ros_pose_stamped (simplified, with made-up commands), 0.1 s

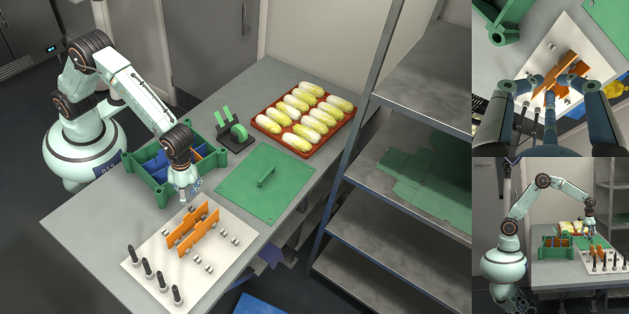R 523 1 166, 0 1 -100, 99 16 0, 26, tips 0 -21 146, 18 11 146, -18 10 147. Base. Camera 1104 -469 1152, -42 53 -74, 78 63 1
pose: {position: {x: 0.5233, y: 0.0007, z: 0.1661}, orientation: {x: -0.648, y: -0.762, z: -0.002, w: 0.004}}
gripper: {position: 0.0258}
thumb: {thumb_x: 0.0000, thumb_y: -0.0209, thumb_z: 0.1463}
index: {index_x: 0.0181, index_y: 0.0106, index_z: 0.1463}
middle: {middle_x: -0.0181, middle_y: 0.0104, middle_z: 0.1469}
base: {forward: 0.0000, left: 0.0000, turn_left: 0.000}

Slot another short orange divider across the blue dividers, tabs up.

pose: {position: {x: 0.5452, y: -0.0216, z: 0.1571}, orientation: {x: -0.696, y: -0.718, z: -0.001, w: 0.000}}
gripper: {position: 0.0261}
thumb: {thumb_x: 0.0000, thumb_y: -0.0214, thumb_z: 0.1471}
index: {index_x: 0.0185, index_y: 0.0104, index_z: 0.1471}
middle: {middle_x: -0.0178, middle_y: 0.0108, middle_z: 0.1469}
base: {forward: -0.0001, left: 0.0002, turn_left: 0.000}
